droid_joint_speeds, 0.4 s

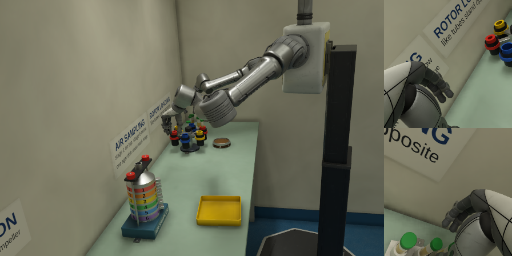R joints 50 40 -61 71 35 -50 55, 798 -282 978, 0 1 -100, 100 -6 0, 43, tips 14 21 134, 26 80 135, 7 80 135, -11 44 71. L joints 32 64 -52 120 34 -58 51, 600 277 1051, 0 0 -100, -96 28 0, 49, tips 13 -18 134, 25 -83 135, 7 -84 136, -11 -43 71. Torso joints 925. Base. Camera -153 1537 1589, 43 -84 -33, -90 -44 -8

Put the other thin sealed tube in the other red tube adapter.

[0.01, -0.01, -0.05, -0.07, 0.01, 0.06, 0.01, 0.59, 0.000, 0.000, 0.000, 0.000, 0.000, 0.000, 0.000, 0.000, 0.000, 0.000, 0.000, 0.000, 0.00, 0.00, 0.00, 0.00, 0.00, 0.00, 0.00, 0.53, 0.000, 0.000, 0.000, 0.000, 0.000, 0.000, 0.000, 0.000, 0.000, 0.000, 0.000, 0.000, 0.000, 0.000, 0.000, 0.000]
